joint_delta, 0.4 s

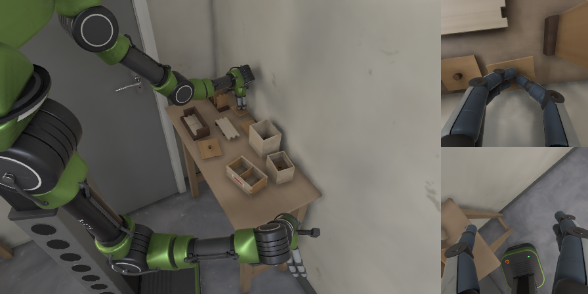R joints 9 4 103 44 -80 89, 591 -216 173, 42 0 -91, -23 -97 -11, 126, tips 0 -75 146, 12 74 147, -12 74 147. L joints 32 30 51 -39 -68 -103, 538 587 55, 0 0 -100, -14 99 0, 3, tips 0 11 145, 12 -6 145, -12 -12 146. Torso joints 756. Base. Camera 360 -572 1005, 4 68 -73, 99 -10 -4

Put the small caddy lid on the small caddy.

R500500499500500500500 L459389824504405453497t500496499i500501499m500505498 B500500500
